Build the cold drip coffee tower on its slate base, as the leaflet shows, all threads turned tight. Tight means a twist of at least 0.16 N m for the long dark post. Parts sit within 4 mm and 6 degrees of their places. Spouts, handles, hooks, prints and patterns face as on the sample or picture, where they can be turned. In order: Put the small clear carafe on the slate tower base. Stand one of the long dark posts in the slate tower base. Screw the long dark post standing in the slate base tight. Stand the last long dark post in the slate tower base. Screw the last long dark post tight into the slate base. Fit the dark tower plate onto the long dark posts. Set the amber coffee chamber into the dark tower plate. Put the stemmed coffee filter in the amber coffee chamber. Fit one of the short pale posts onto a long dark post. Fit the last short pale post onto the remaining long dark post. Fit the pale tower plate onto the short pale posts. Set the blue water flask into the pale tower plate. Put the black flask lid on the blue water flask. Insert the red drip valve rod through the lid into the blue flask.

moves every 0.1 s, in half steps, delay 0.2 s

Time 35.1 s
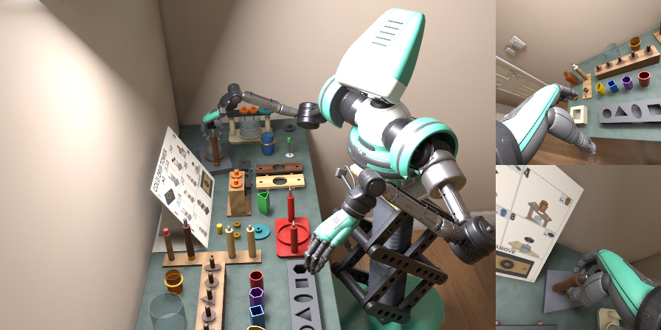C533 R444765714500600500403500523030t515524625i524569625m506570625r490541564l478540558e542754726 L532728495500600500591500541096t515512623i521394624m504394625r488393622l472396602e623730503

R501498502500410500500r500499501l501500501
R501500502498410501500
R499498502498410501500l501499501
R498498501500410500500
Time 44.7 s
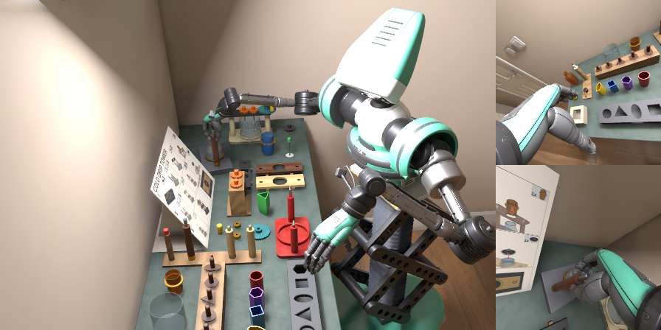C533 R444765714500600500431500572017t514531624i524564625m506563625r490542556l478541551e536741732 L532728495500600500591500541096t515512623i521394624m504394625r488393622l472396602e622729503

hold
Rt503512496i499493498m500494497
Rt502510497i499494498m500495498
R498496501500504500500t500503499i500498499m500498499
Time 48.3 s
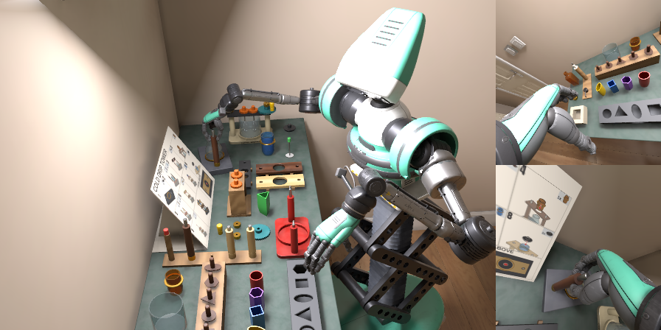C533 R444765714501600500408501540017t515532624i524564625m506564625r490542557l479541551e544742735 L532728495500600500591500541096t515512623i521394624m504394625r488393622l472396602e623729503

R499498502502556501500t501501500i500499500m500499500r500500501l500499501
R499498502500510500500t501499500i500501500m500501500r500499501
R500500500499454498500t501499500i500502500m500501500
R502500501499414498500t501499500i500503500m500502500
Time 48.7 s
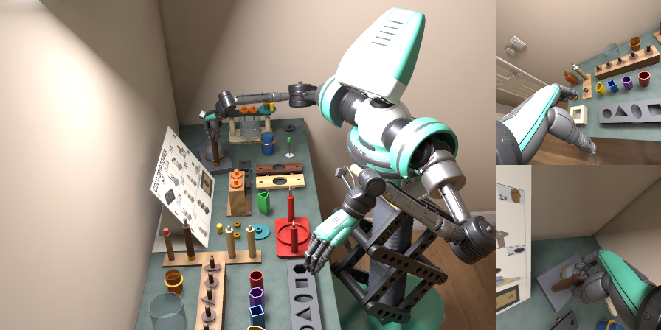C533 R444765714500600500438500579020t514529624i524564626m506565625r490542557l478541551e534734734 L532728495500600500591500541096t515512623i521394624m504394625r488393622l472396602e623729503

R503500503499398498500t501498500i500504500m500502500
R502500506500396500500m500502499
R501500504500396500500t500498500i500502500r500500501l501500501
R501500502498396501500t500498500m500501500r500500503
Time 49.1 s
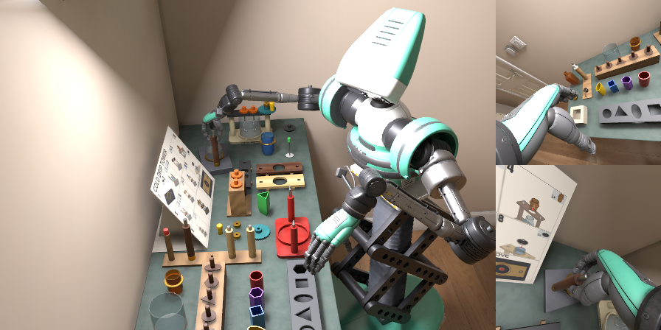C533 R444765714501600500405501530024t515528624i524567625m506567625r490541557l478541552e542740736 L532728495500600500591500541096t515512623i521394624m504394625r488393622l472396602e623729503

R501500502498394501500r500499503l501498505
R501500502500394500500i499500500
R499500502500394500500t500499500r500499506l500499503
R499500502499400498500t500503500i500495500m500497500r500500506l500500504
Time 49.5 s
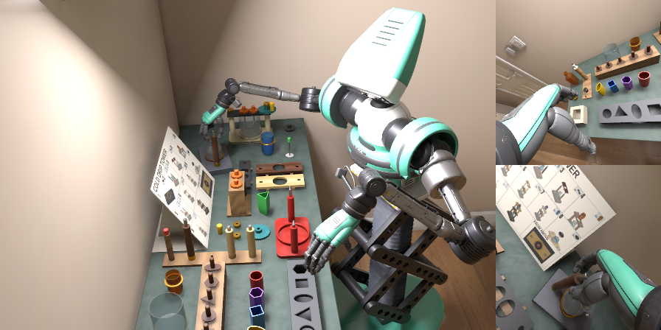C533 R444765715500600501416501446028t515526624i524569626m507569625r490541560l479539556e543739736 L532728495500600500591500541096t515512623i521394624m504394625r488393622l472396602e623730503

R499498502498422501500t500504500m500495500
R501496502498442501500i500494500
R502498501500450500500t500503500i499500499m500495500
R501498504500454500500t500501500i499498499m500499500
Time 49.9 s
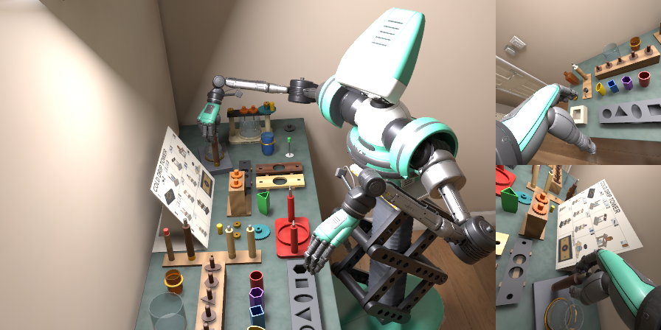C533 R444765715500600500461500408021t515529624i524565626m506565625r490541566l479539560e532728735 L532728495500600500591500541096t515512623i521394624m504394625r488393622l472396602e623730503

R501500504500472500500t500504499i499495499m500497499r500500499l500500499
Rt501510497i499491498m500494497r500500497l500500497
R503500503502504499500t501515495i499488497m500492496l501500497
R503500503502512499500r500500497
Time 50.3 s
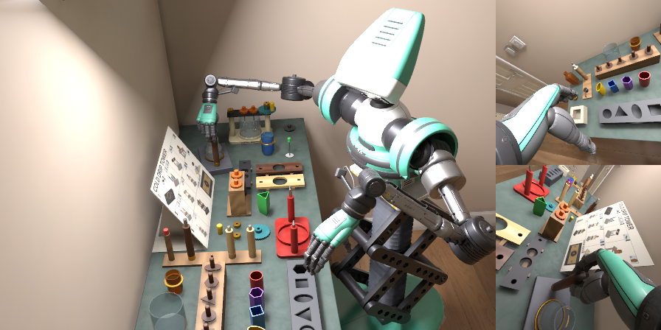C533 R444765715499600500482500402018t515531624i524566626m506564625r490541565l478539558e526725733 L532728495500600500591500541096t515512623i521394624m504394625r488393622l472396602e623729503

R502500499500526500500t502512496r500500497l501501497e524502516
R504500499500540500500m499492497e534520517
R504500499502548499500r500500497l500500498
R502500501502554499500t504513496r500500497l500500498
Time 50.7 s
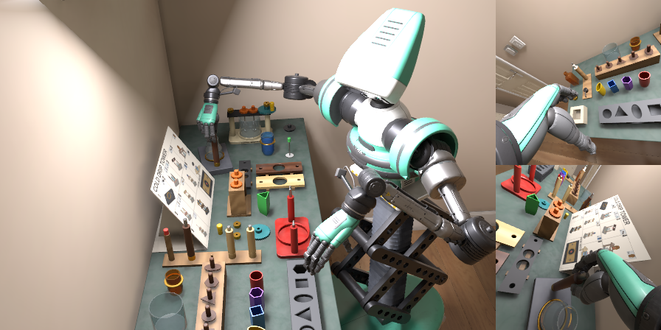C533 R444765715500600500465500406017t514532623i525564626m506564625r490541561l479540555e531727735 L532728495500600500591500541096t515512623i521394624m504394625r488393622l472396602e622730503

R502500499500572500500
R502500499500590500500r500501497l500501498
R504500499500600500500
R502500499502602501500
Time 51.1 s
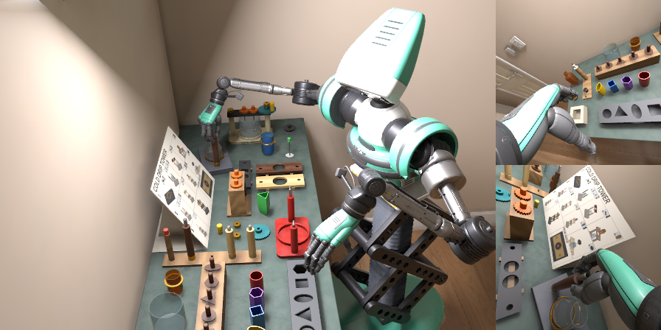C533 R444765715501600500423501436017t514532623i525564626m506563625r490541558l479540553e541736737 L532728495500600500591500541096t515512623i521394624m504394625r488393622l472396602e623729503

R501500498502602501500m500494498r499501499l500501499
R501500498501602502500
R499500498501602502500
R499500496502602501500
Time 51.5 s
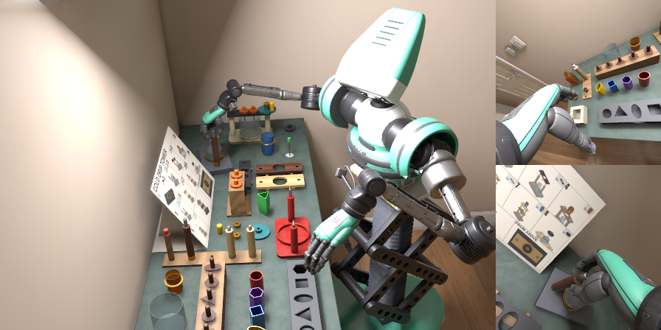C533 R444765715501600500400501496017t514532623i525564625m506563625r490542557l478541551e546740737 L532728495500600500591500541096t515512623i521394624m504394625r488393622l472396602e623729503

R497500497502602499500e446446502
R497500497500598500500t504511497i498492498m500496498r500501499e434410503
R498498499501570502500t502504499i499497499m500498499r500501500
R498498501502532501500t501500500i500501500m500501500r500499500
